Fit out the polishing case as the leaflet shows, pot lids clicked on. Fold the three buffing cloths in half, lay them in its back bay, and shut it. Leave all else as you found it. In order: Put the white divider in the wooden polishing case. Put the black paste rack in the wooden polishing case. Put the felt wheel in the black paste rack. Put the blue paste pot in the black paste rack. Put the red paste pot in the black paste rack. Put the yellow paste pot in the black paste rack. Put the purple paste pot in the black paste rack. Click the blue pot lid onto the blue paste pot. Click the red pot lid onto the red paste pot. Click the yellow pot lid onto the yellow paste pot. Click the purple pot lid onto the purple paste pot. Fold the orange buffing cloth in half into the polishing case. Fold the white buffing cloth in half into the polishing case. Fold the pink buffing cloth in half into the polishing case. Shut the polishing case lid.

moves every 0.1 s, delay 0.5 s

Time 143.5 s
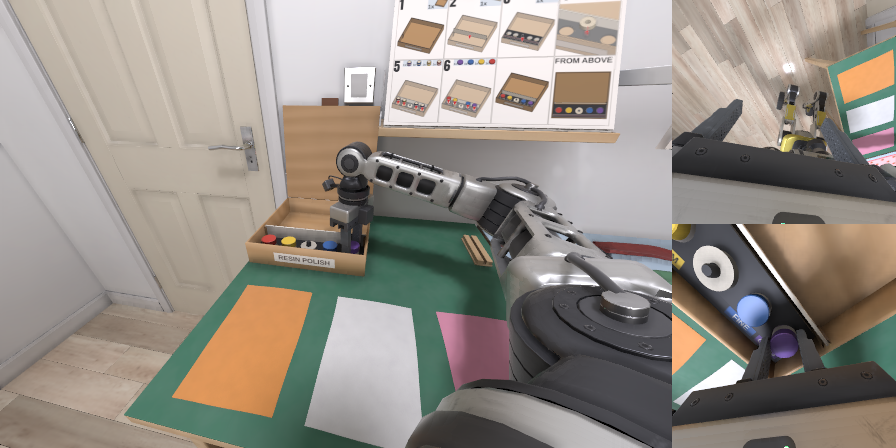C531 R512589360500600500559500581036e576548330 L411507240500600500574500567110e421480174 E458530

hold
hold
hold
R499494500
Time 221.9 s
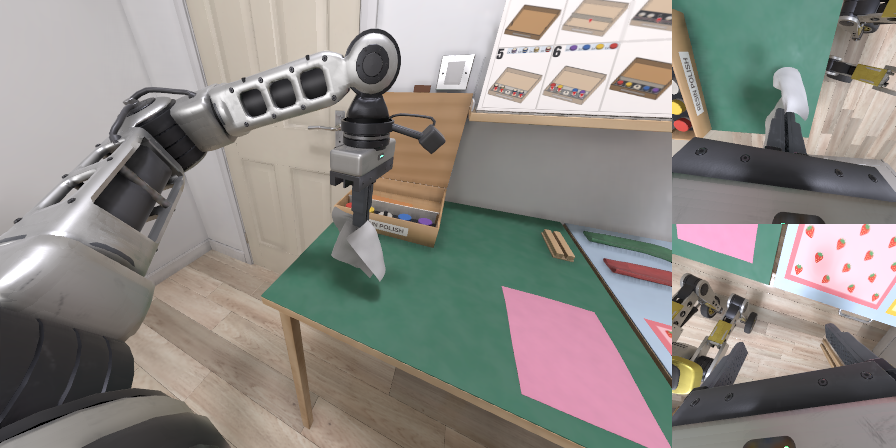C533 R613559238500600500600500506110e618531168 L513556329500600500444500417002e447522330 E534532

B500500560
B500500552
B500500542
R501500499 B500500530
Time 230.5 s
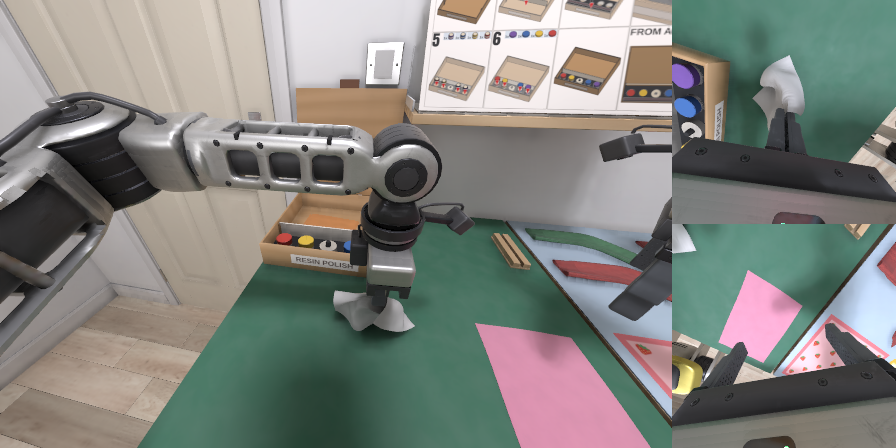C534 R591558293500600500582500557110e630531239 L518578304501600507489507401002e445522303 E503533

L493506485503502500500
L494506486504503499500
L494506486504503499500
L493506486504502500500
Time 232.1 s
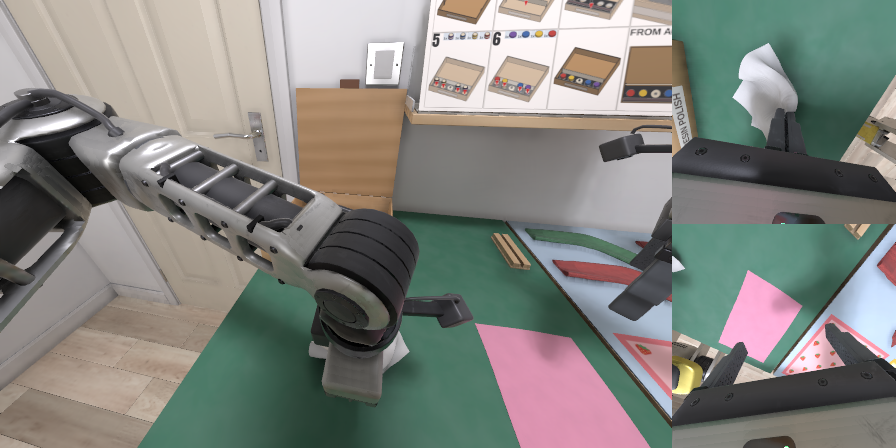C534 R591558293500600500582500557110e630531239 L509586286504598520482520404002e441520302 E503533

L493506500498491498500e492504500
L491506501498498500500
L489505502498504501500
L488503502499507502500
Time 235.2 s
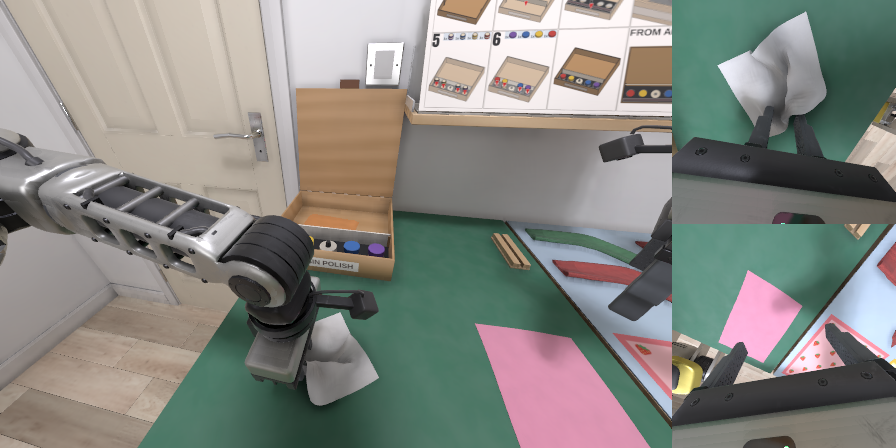C534 R591558293500600500582500557110e630531239 L489593290502599510481511402030e419526298 E503533

L487483511496509501500
L488486510496508501500
L491490508498506501500
L495494504499504501500
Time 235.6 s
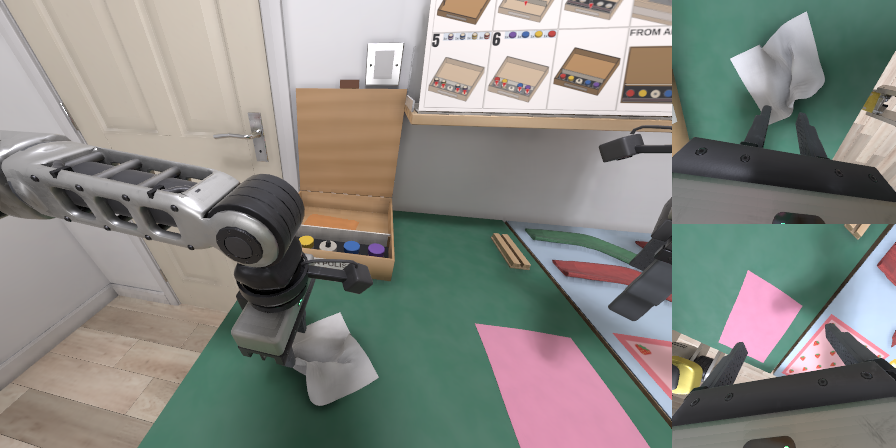C534 R591558293500600500582500557110e630531239 L487584291501600506478506403036e415523296 E503533

L498497502
hold
hold
hold
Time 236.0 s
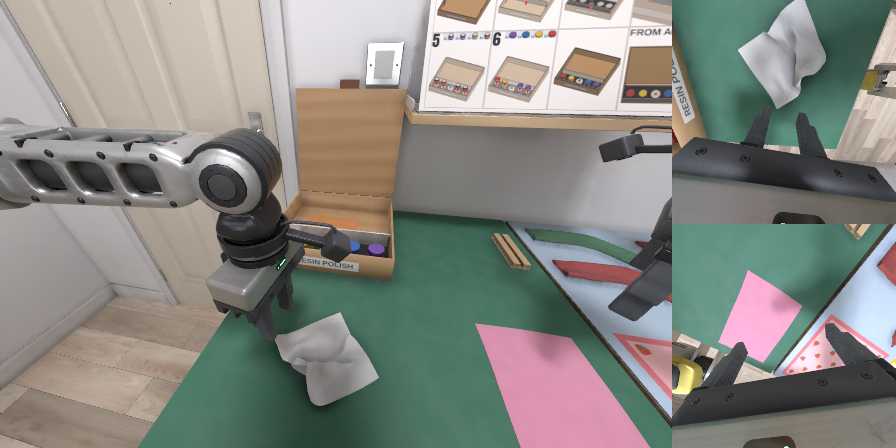C534 R591558293500600500582500557110e630531239 L481577296501600501466501406036e409522292 E503533

R490504499500501500495 L503502501500503500500
R479508497500501500485 L506503503500506500500
R469511496500501500500 L508505506500508500500e508498504
R462513496500502500490 L510505507500510500497e508499505
R459514495500502500500 L511505508500511500500
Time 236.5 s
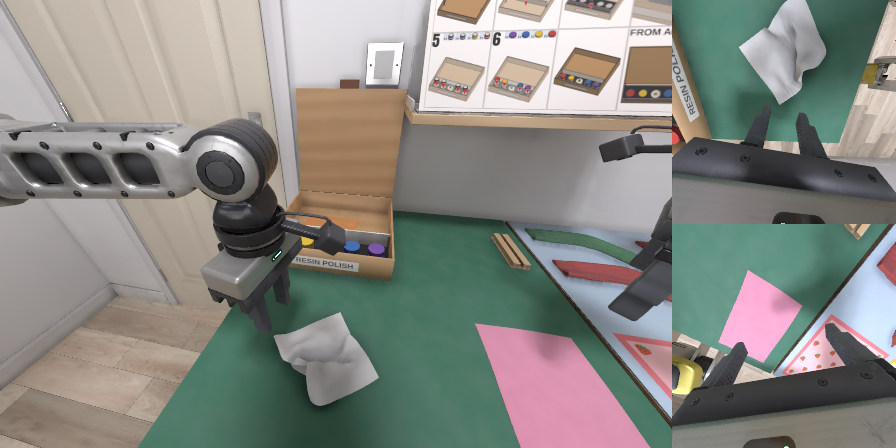C534 R591558293500600500582500557110e630531239 L480576297500600500464500407036e409522292 E503533

R459515495500502500491 L511506508500511500500
R459515495500502501500 L511506507500511500500
R459515495500502501490 L511505507501512500500
R459514495500502500500e482488531 L510505508501512499500
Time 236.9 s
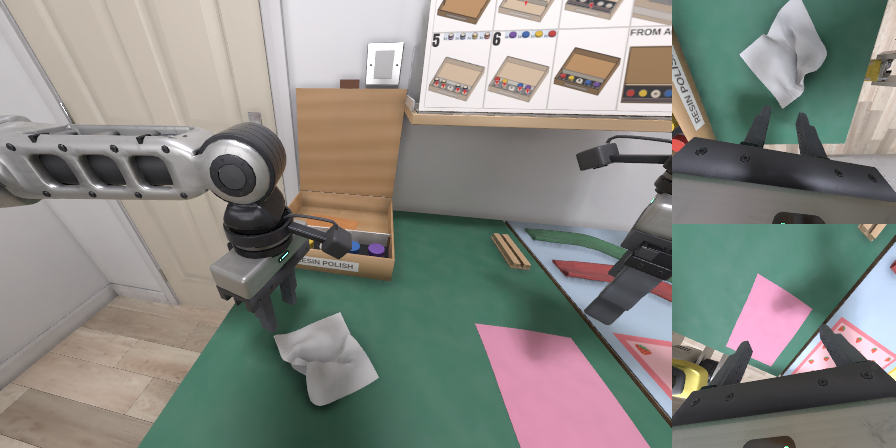C534 R583561292500600500583500556095e629530242 L483577298500600500456500410036e411522293 E503533

R459514495500503500490e479488532 L510505508500511499497
R458514495e476490533 L511506507500511500500
R459515495500502501490 L511506507500511500500
R459515495500502501500 L510505508500511500500
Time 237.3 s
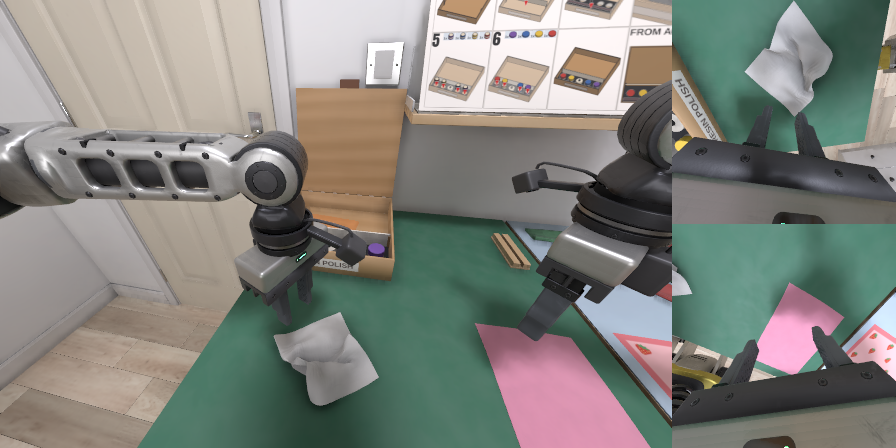C534 R564568290500600500585500553076e625527253 L488580301500600500441499419033e416523296 E503533

R459515495500502500490 L511505507500511500500
R459514495500502500500 L511505507500511500500
R460514496500503501492 L510506507501512500497
R465513496 L509506506501511500500
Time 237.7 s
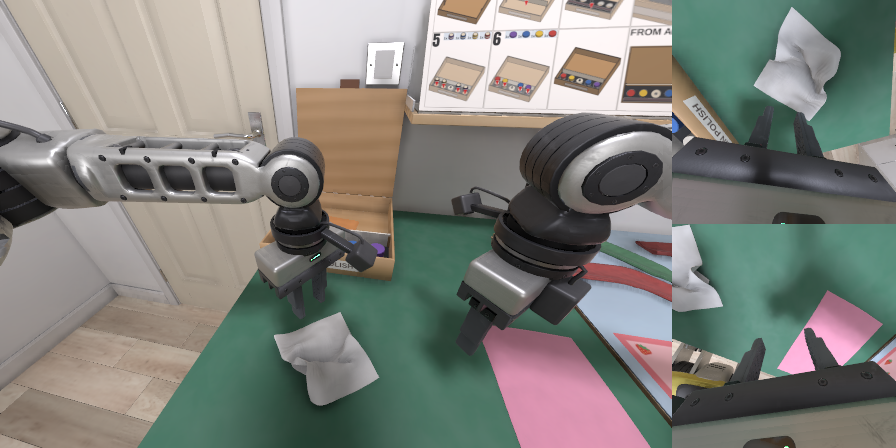C534 R546574287501600500587499550056e615522268 L493582305500600500428500431030e421525299 E503533

R473512497500501501500e471499514 L507506505500508500500
R482512499e480500509 L505507503500504500500
R490511500e488504506 L503509500
R496512501500500500500e494507504 L502512499
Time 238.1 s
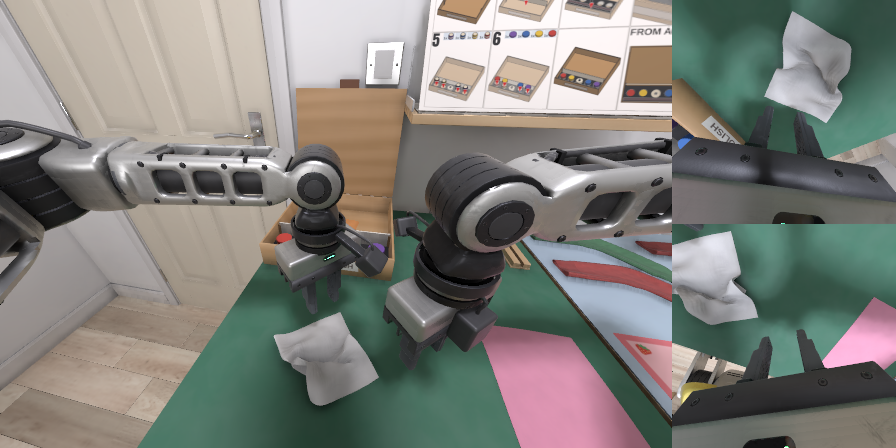C534 R527581285501600500588499547036e599520283 L497584308500600500417500444030e425527301 E503533

R498514502 L502514498
R499514502 L501514498
R499513502 L501513498
R499511502 L501511498
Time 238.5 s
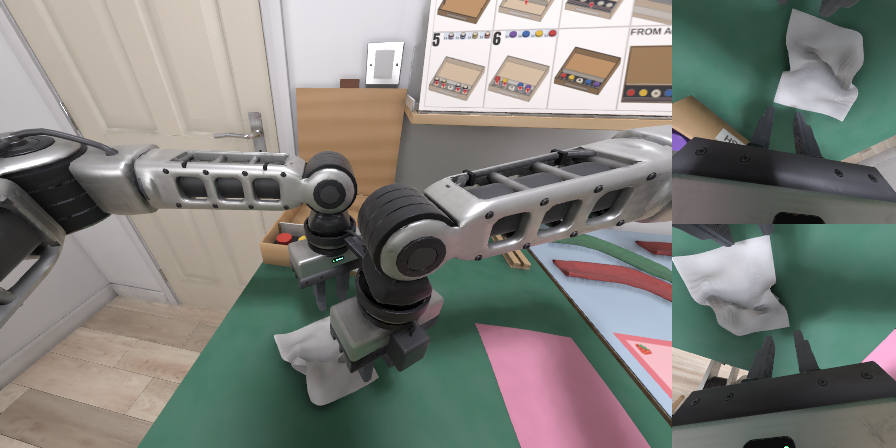C534 R515587284500600500589500545028e586520291 L501587310500600500411500455027e429529302 E503533

R500508501 L501508499
R500504501 L500504499
hold
hold
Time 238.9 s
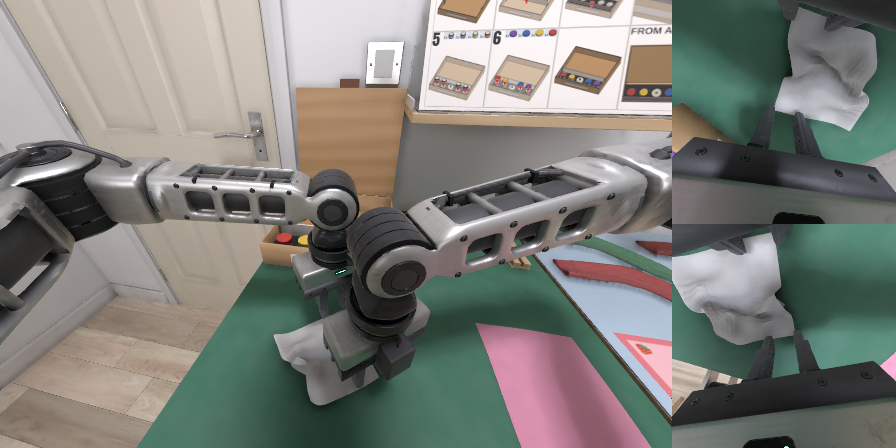C534 R514593285500600500589500545028e584523292 L501593309500600500411500455027e430532303 E503533

hold
R499500499 L499501499
R498501499 L497502498
R497503499 L496503498
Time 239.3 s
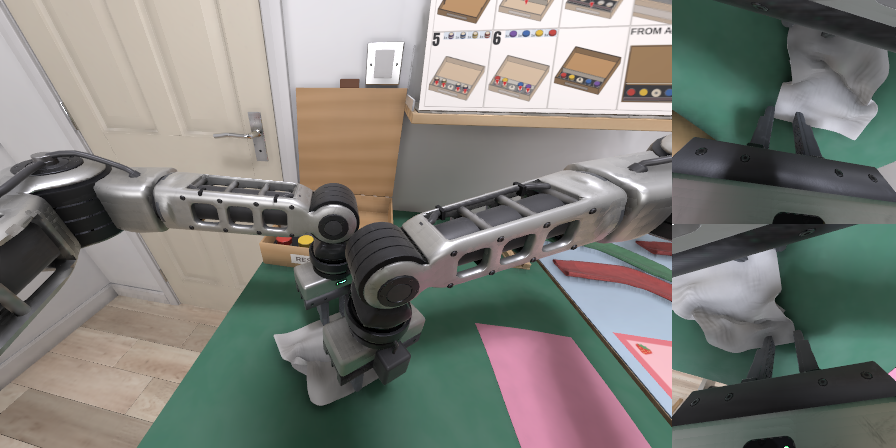C534 R513596285500600500589500545028e583526293 L501596309500600500411500455027e430534303 E503533

R499503499 L497504499
R499504499
hold
hold
R499503499
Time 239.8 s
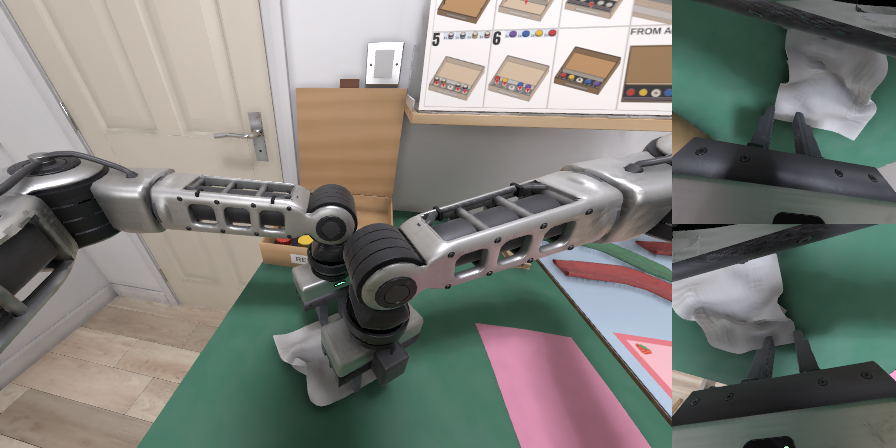C534 R513597285500600500589500545027e583526293 L501596308500600501411500455026e429534303 E503533

R499503499500500500497 L498504500500500500497
hold
R500502500
hold
R500503500499500499496 L499504500500500500497
hold
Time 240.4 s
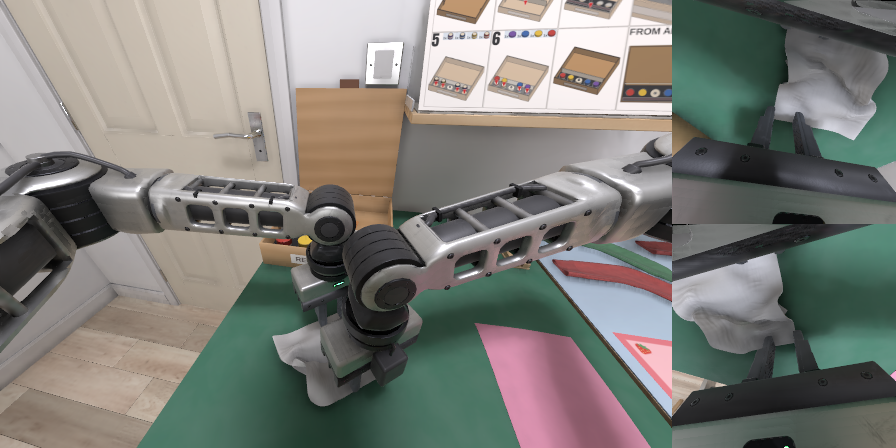C534 R513597285500600501589500545027e582526294 L501597308500600500411500455025e429534303 E503533

L500503501
hold
hold
hold
L500504501
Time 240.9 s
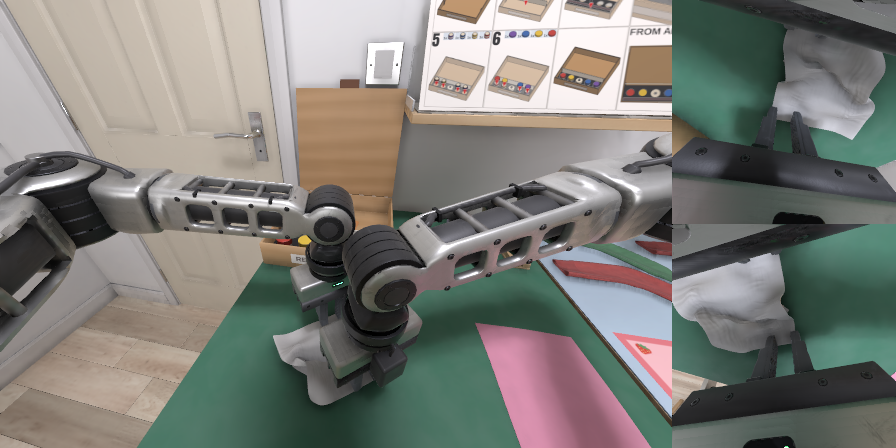C534 R512597285500600500589500545020e582526294 L500597308500600500411500455020e429534303 E503533

hold
hold
L500503501
R501504500
hold
R501503500 L500504501
hold
L500504501500500500497
L500503501500500499490
L500503501500500499500
L500503501500500500509
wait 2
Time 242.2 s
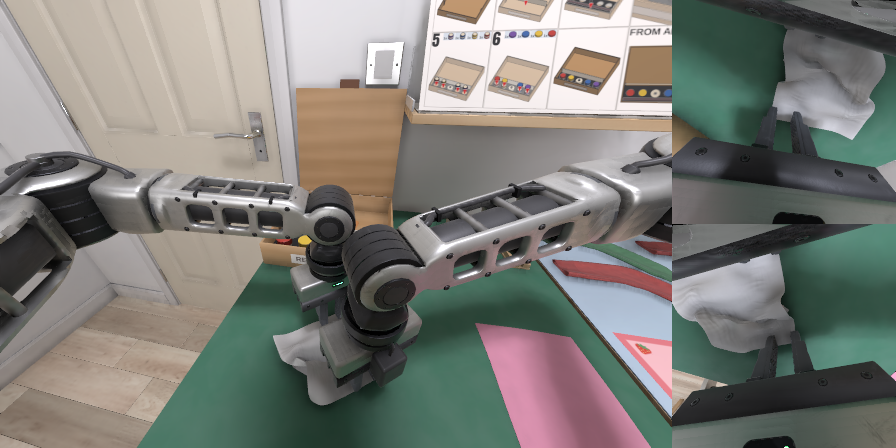C534 R512597285500600500589500545020e582526294 L500597308500600500411500455020e429534303 E503533

hold
L500504500
R501504500500500500496 L500504500500500499496
hold
